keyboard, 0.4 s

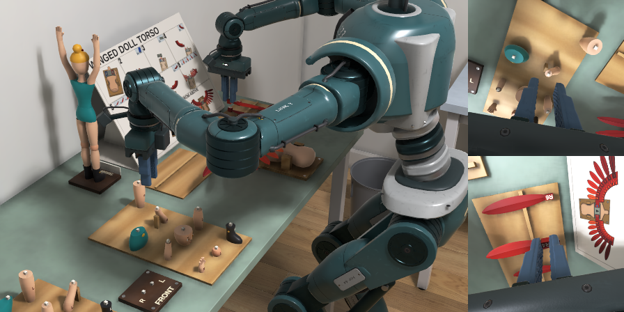R -8 840 1764, 0 100 0, -90 0 44, 11. L -173 770 1233, 0 100 0, 29 0 96, 22. Base. Camera 909, 0 50 86, 100 -1 0

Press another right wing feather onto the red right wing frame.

R> d35 r38 s27 q9 x2
